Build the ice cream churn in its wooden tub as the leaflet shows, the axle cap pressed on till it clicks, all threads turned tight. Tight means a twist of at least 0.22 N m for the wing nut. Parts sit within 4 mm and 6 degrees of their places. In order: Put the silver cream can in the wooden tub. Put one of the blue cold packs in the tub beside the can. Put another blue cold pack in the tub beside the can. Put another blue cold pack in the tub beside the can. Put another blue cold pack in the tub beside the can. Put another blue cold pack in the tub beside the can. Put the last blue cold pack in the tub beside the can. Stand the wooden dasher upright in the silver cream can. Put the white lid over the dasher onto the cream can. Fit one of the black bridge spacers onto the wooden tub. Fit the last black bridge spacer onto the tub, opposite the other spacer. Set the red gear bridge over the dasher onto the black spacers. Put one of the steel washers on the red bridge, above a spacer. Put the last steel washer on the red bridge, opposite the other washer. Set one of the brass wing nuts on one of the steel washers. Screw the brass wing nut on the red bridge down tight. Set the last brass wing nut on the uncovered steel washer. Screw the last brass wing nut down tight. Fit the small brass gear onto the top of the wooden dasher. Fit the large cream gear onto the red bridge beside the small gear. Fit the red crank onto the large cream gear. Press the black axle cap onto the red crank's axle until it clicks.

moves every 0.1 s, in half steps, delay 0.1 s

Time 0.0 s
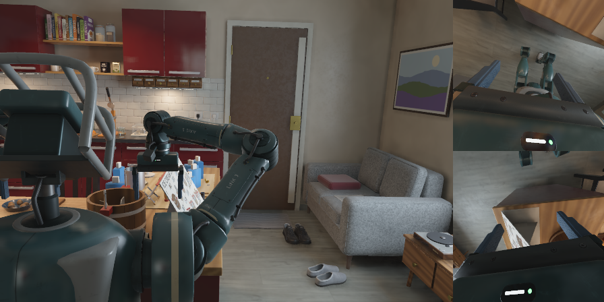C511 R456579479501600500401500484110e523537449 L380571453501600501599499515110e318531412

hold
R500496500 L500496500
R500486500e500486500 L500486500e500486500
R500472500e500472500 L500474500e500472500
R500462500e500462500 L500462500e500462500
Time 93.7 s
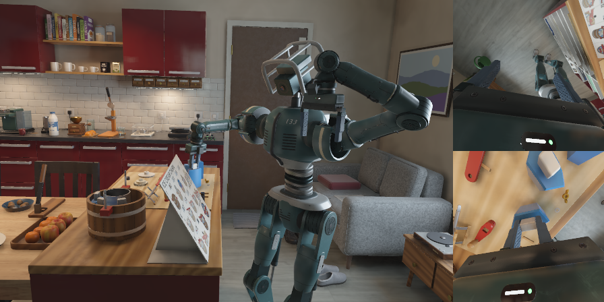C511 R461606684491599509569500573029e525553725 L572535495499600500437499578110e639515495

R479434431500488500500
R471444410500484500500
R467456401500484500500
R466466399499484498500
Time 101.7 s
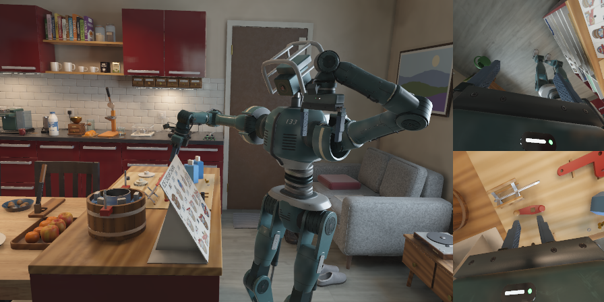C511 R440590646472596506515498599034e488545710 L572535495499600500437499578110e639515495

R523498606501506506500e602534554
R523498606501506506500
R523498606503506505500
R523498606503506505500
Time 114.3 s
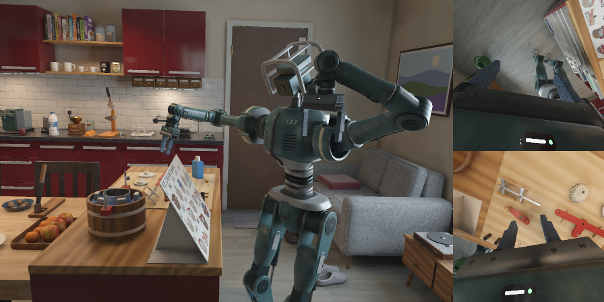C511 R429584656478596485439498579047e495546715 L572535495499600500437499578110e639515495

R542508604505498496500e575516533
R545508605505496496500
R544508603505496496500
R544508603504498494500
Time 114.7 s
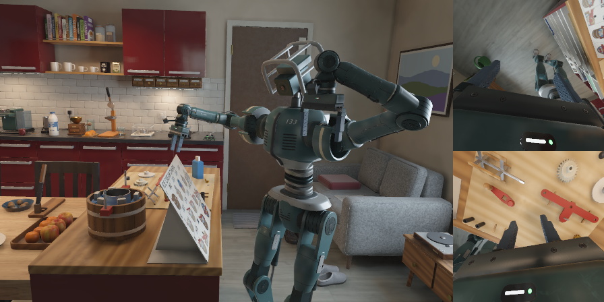C511 R439585679481597487437498577047e512550723 L572535495499600500437499578110e639515495

R541508602504498494500e561512511
R542508604505498496500e559514508
R542510604503496496500e558508506
R543510606503496496500e553500504
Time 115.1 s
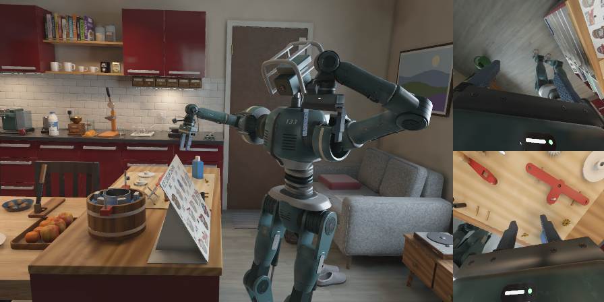C511 R448587701485598489435499576047e527552726 L572535495499600500437499578110e639515495

R544514603505498496500e545504501
R542520599505498496500
R535532585503498496500
R529538566503498496500
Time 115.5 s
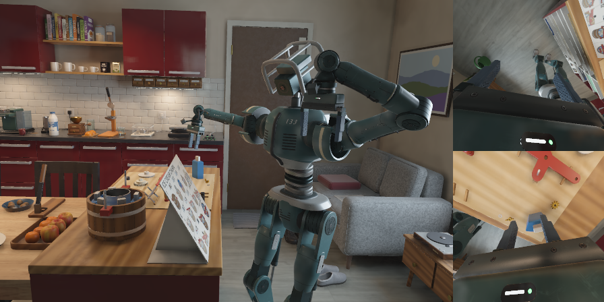C511 R458590724488599490433499574047e538553726 L572535495499600500437499578110e639515495

R516536539
R506528517
R500514504e502508499
R500504500e502508499
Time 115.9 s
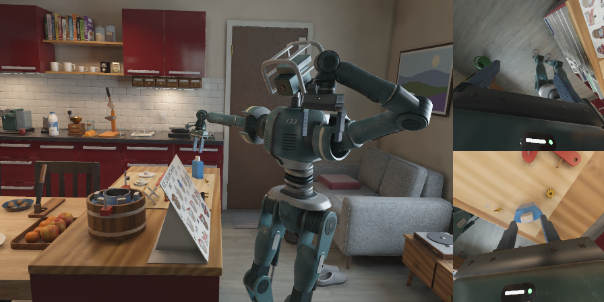C511 R462598733489599491432500574047e541553726 L572535495499600500437499578110e639515495

hold
hold
hold
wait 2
R503514496
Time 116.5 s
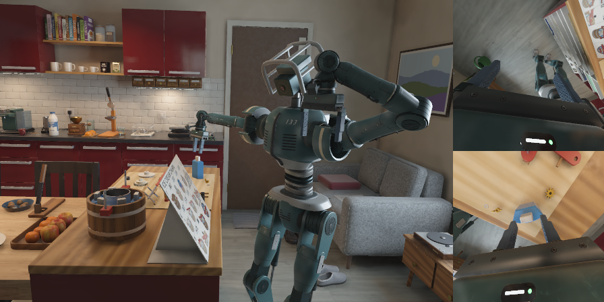C511 R462598733489599491432499574047e541554726 L572535495499600500437499578110e639515495

R506530493499498498500
R504538494
R501538497
R502532499
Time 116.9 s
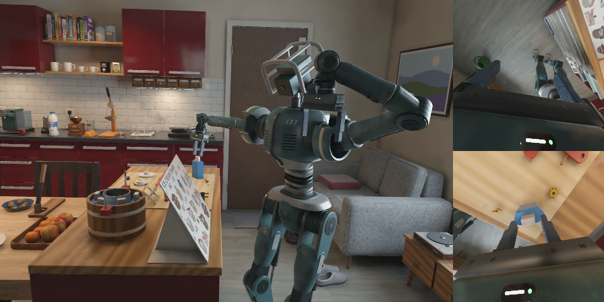C511 R463605732490599490432500573047e542556725 L572535495499600500437499578110e639515495

R503522501e501514497
R501512502
R500504500
hold
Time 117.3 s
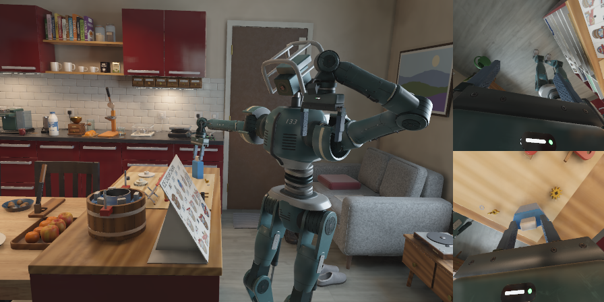C511 R463609732490599490432500573047e542558725 L572535495499600500437499578110e639515495

R500498500500500500468
R500500500
hold
hold
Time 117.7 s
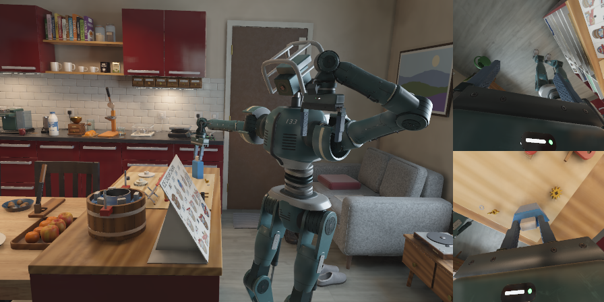C511 R463609732490599490432500573033e542558725 L572535495499600500437499578110e639515495

hold
hold
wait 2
R498476496
R497452488
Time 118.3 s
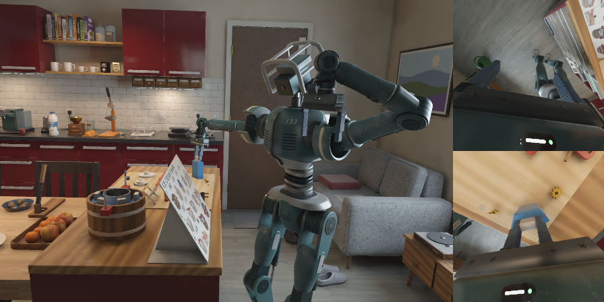C511 R463609732490599490432501573029e542558725 L572535495499600500437499578110e639515495

R488438461500498500500
R479434432500496500500e479488503
R473442413500494500500
R468454404500494500500
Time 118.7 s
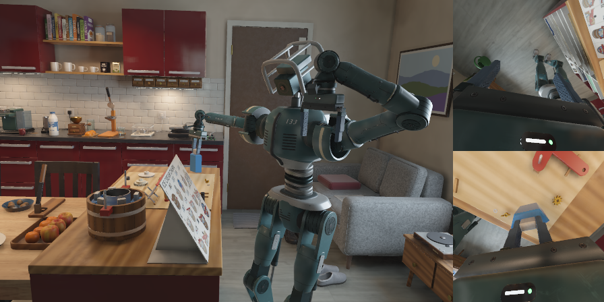C511 R460595722490599491430500572029e540554726 L572535495499600500437499578110e639515495

R468462403500494500500e452488501
R469466400498494501500e448494498
R469468400498494501500e440494495
R470468399500494500500e432488492
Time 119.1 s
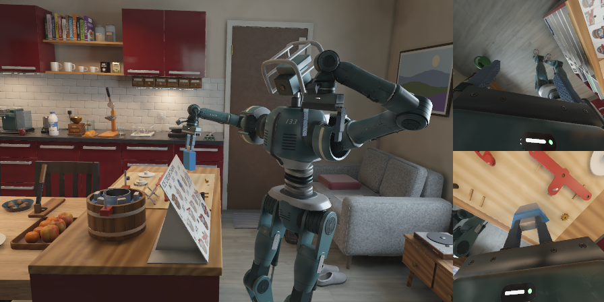C511 R452587698491599490427500568029e526551725 L572535495499600500437499578110e639515495

R470470399500494500500e428486487
R468468398498494501500e423488481
R469468400498494501500e420486476
R469468400500494500500e414486467
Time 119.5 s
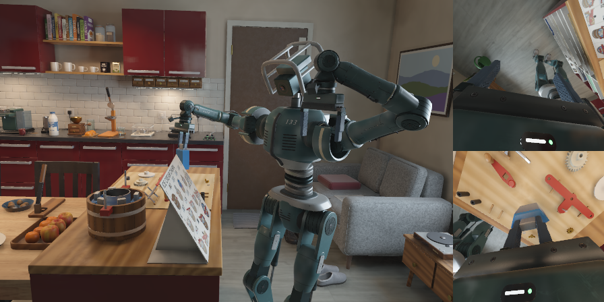C511 R446581679491599490424500565029e513549723 L572535495499600500437499578110e639515495

R469468400500494500500
R469468400498494501500
R471470401500494500500
R470468399500494500500
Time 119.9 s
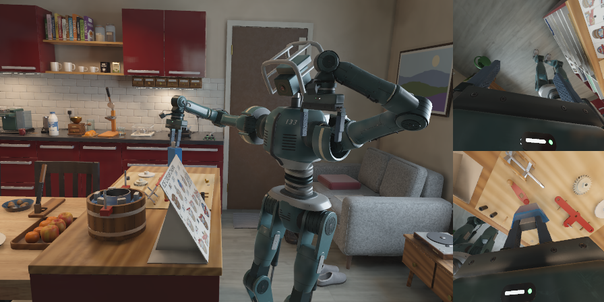C511 R439574657492599490421500562029e495546715 L572535495499600500437499578110e639515495

R468468398498494501500
R469468400498494501500
R469468402500494500500
R469468400500494500500e442476419
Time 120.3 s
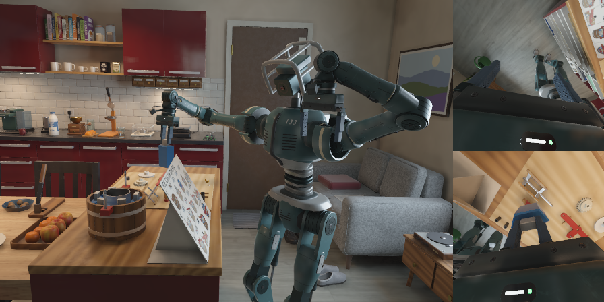C511 R431567632493599489418501558029e474541695 L572535495499600500437499578110e639515495

R469468400499494503500
R469468402499494503500
R471468401500494500500
R469468400500494500500
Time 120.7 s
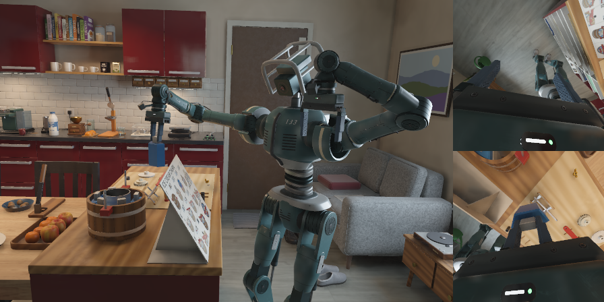C511 R425561613493599489416500555029e465537681 L572535495499600500437499578110e639515495

R469470400499494503500
R469472400499494503500
R469480400499494503500
R469492400499494503500
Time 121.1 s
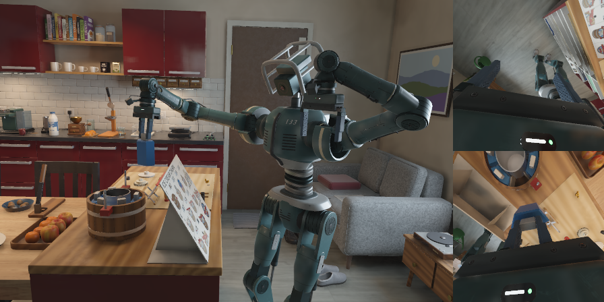C511 R418555591494599488414501550029e460531657 L572535495499600500437499578110e639515495

R468512403498494501500
R470534412501496502500
R478554439501496502500
R488564464
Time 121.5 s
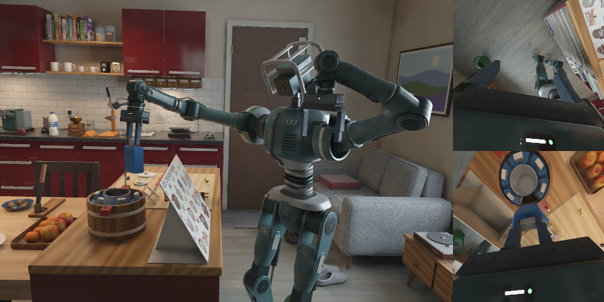C511 R412560571494599488412500547029e462529633 L572535495499600500437499578110e639515495

R492552488
R497534499
R500514500
hold
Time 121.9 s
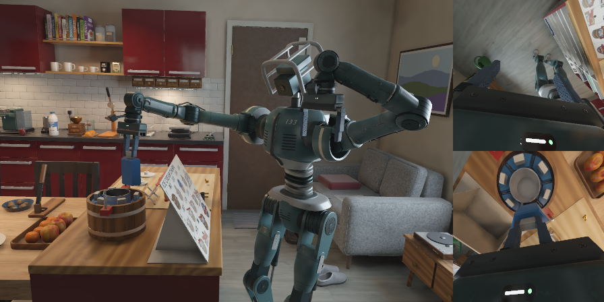C511 R410570568494599488412500547029e461534629 L572535495499600500437499578110e639515495

hold
hold
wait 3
R499516503
R497538504
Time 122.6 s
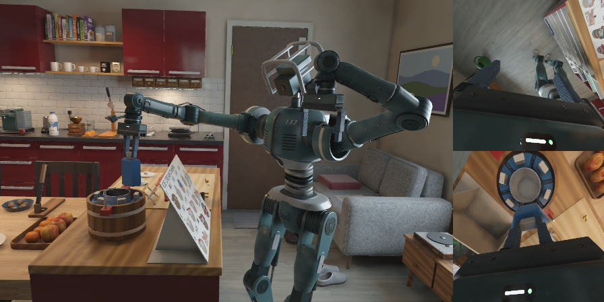C511 R410570568494599488411500547029e461534629 L572535495499600500437499578110e639515495

R496554502
R498556501
R500544500
R501532502
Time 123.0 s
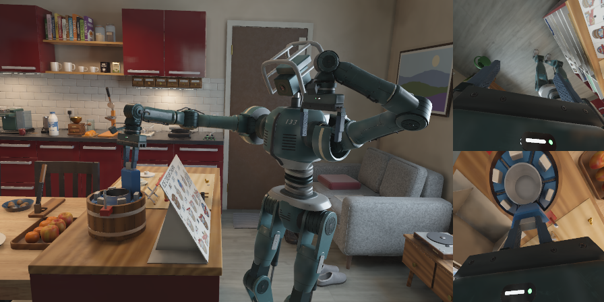C511 R409583568494599488412500547029e460540632 L572535495499600500437499578110e639515495

R501522502
R500516500
R502518499
R502526499
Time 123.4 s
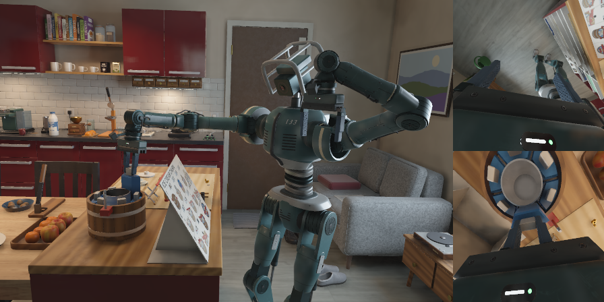C511 R410587568494599488412500547029e460542632 L572535495499600500437499578110e639515495

R500536500
R500546500
R501550502
R501548502
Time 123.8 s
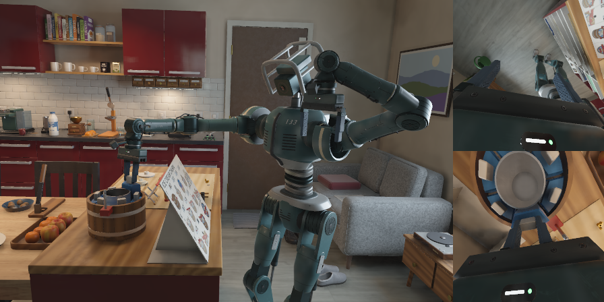C511 R410597568494599488412500547029e460547633 L572535495499600500437499578110e639515495

R503544501
R502536499
R500524500
R500512500
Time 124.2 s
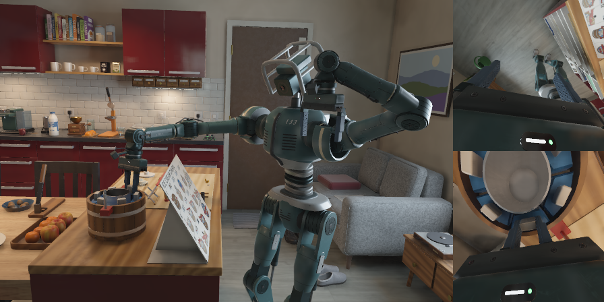C511 R410605568494599488412500547029e460551634 L572535495499600500437499578110e639515495

hold
R500498500
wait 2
R500500500500500500510
R500500500500500500508
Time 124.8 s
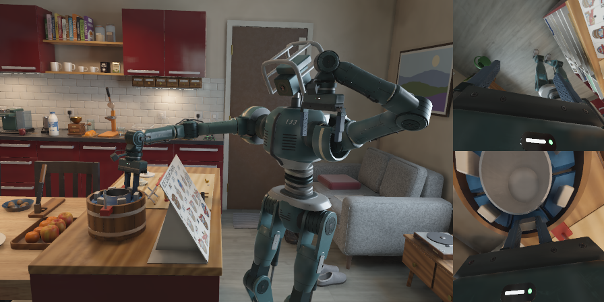C511 R410606568494599488412500547029e460551633 L572535495499600500437499578110e639515495

hold
hold
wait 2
R500476500
R501450502
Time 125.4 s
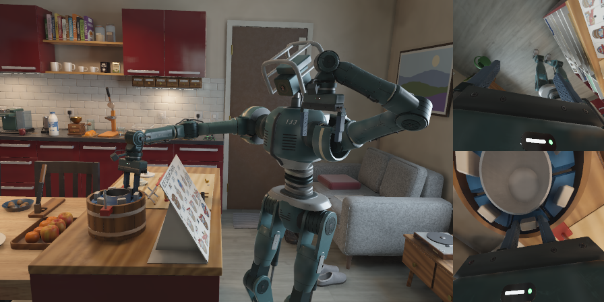C511 R410606568494599488412500547037e460551633 L572535495499600500437499578110e639515495

R501422506499506498500
R501408513496514497500
R502420528491526495500
R502444543488538493493
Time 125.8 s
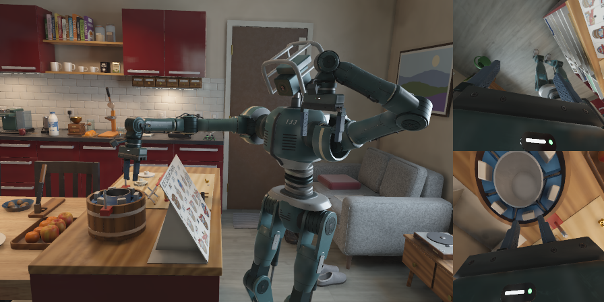C511 R410591570494599487414501551037e459545635 L572535495499600500437499578110e639515495

R502470552486546489500
R505492553485548487500e498502576
R506510555484550485500
R506520555484548485500
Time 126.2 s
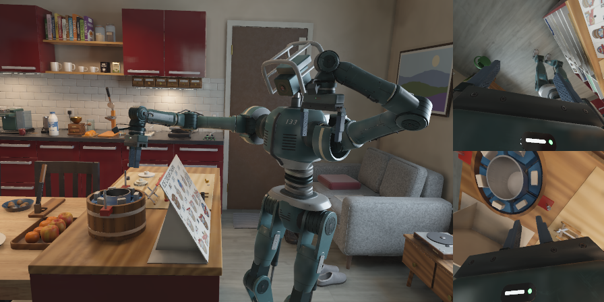C511 R411583580495598479435513575030e458543650 L572535495499600500437499578110e639515495

R505524553484548485500
R505524553486548484500
R505524553485546483500
R503524554484546481500
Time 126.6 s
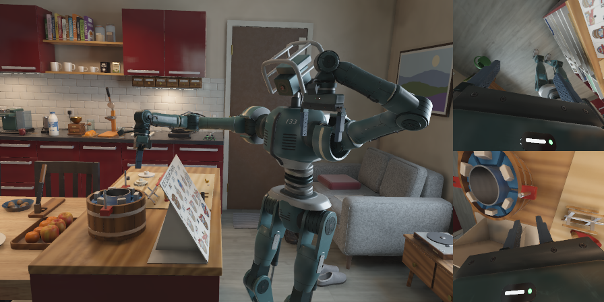C511 R412588592496595469469528591030e460547666 L572535495499600500437499578110e639515495

R503524554486546480500
R505522553486544480500
R505522553485544478500
R506524555487544477500
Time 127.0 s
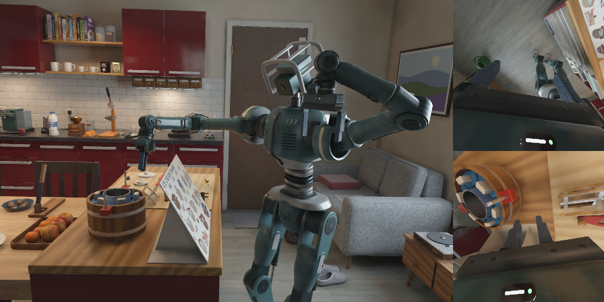C511 R413593605497591459510541591030e466550683 L572535495499600500437499578110e639515495

R504524556486544475500
R503522554486542475500
R503522554488542475500
R505524553487542473500
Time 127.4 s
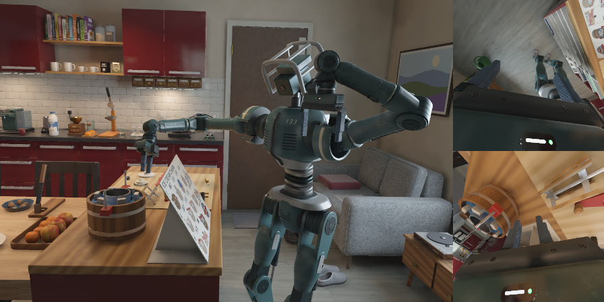C511 R414598617498587451547544577030e472550693 L572535495499600500437499578110e639515495

R505524553487542473500
R503522554487540473500
R505522553488538470500
R506524555488538470500
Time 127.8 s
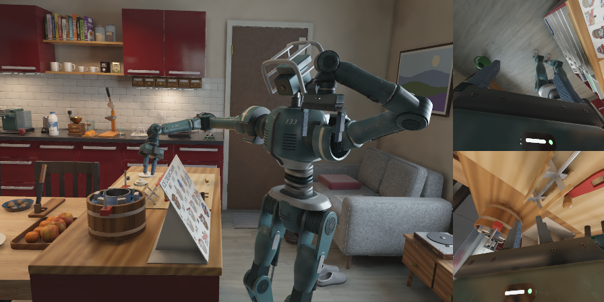C511 R415603627499583444573539556030e477549699 L572535495499600500437499578110e639515495

R506524555488538470500
R503524554487538468500
R505530553489538468500
R504536551489536468500
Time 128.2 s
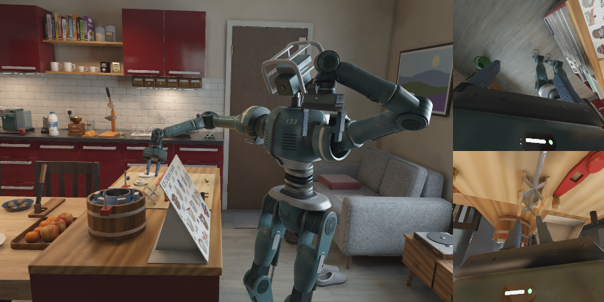C511 R416608638501577436593523529030e481547704 L572535495499600500437499578110e639515495

R504546547490530469500
R503550540491526476500
R503542525495516485500
R501530513499506494500
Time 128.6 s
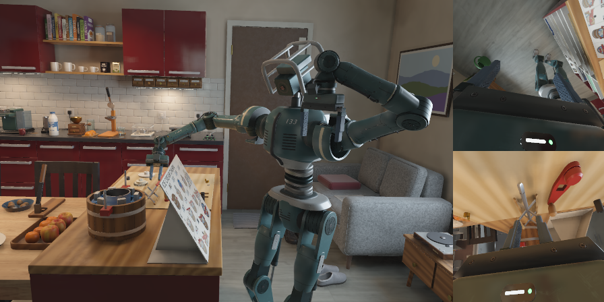C511 R417617648501571430600503504030e482548705 L572535495499600500437499578110e639515495

R501516502
hold
hold
hold
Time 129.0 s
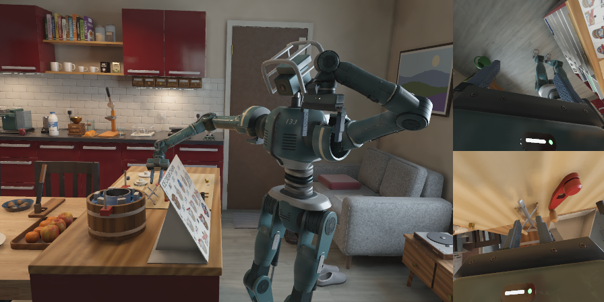C511 R417621650501571430600500501030e482549704 L572535495499600500437499578110e639515495

hold
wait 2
R497512499
R497526499
R497534499
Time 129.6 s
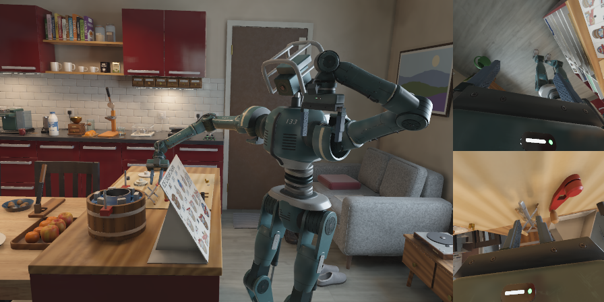C511 R417623650501571430600500502030e481550704 L572535495499600500437499578110e639515495

R498532501
R498526501
R500516500
R500508500
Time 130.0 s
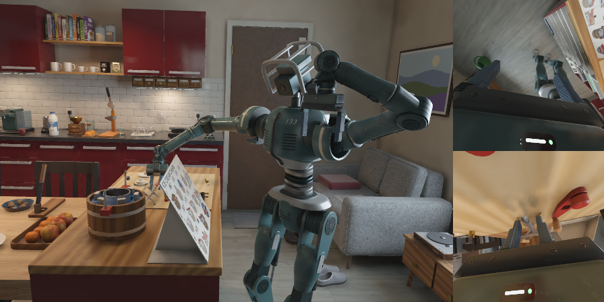C511 R416629650501571429600500502030e479553702 L572535495499600500437499578110e639515495

hold
hold
R500500500499500498470
hold
hold
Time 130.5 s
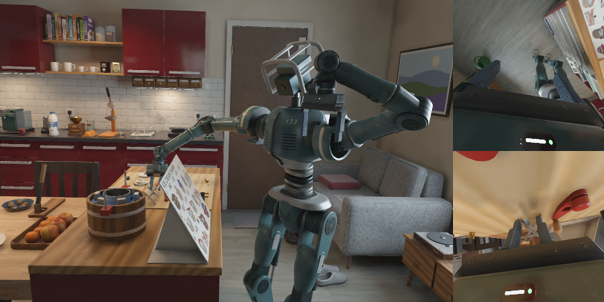C511 R416630650502571429600499501022e479553701 L572535495499600500437499578110e639515495

hold
hold
hold
hold
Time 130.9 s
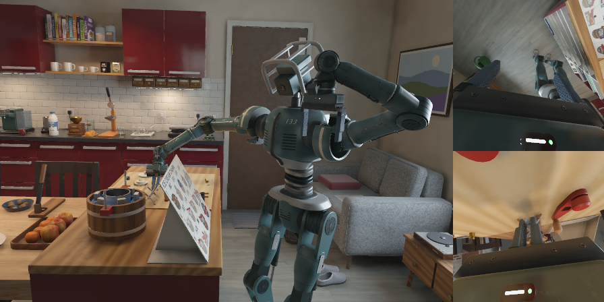C511 R416630650502571429600499501009e479553701 L572535495499600500437499578110e639515495

hold
R500476500
R499450498499498503500
R498420490499496507500
R498402481499492512500
